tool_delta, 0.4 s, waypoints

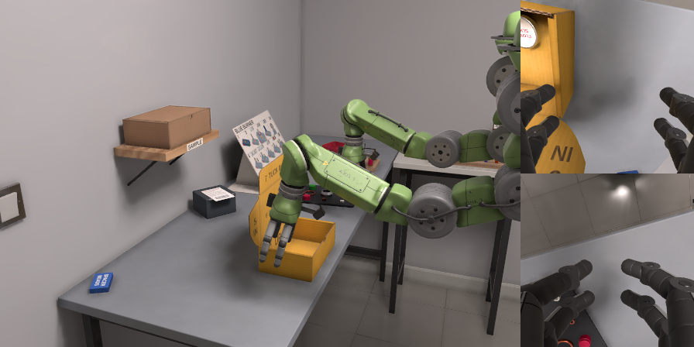R 300 549 1501, 0 100 0, -61 0 -79, 28, tips 19 -22 146, 18 22 146, -18 22 147, -18 -22 147. L 31 541 1057, -22 97 10, -27 4 -96, 105, tips 18 61 147, 18 -60 147, -18 -60 147, -18 61 147. Base. Camera 1525, -1 31 95, 100 2 0

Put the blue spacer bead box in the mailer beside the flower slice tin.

R500501500500500500501t500500500i500500501m500500499r500500500 L456601526502478485501t500499500i500500500m500500500r500500500 B500500500
